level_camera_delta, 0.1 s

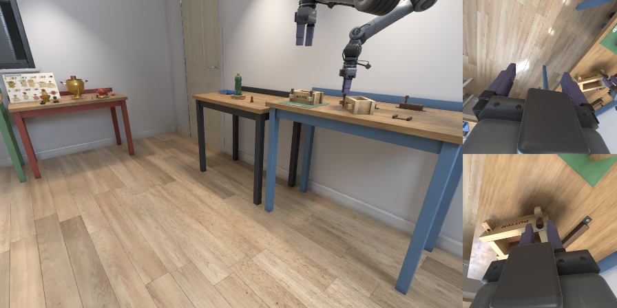R 634 189 1397, -1 100 1, 15 -1 99, 29. L 303 -46 1116, 0 100 0, 58 0 82, 94. Base. Camera 1148, 0 37 93, 100 1 0

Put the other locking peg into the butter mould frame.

R523478499500500500500 L500500500 B500500500
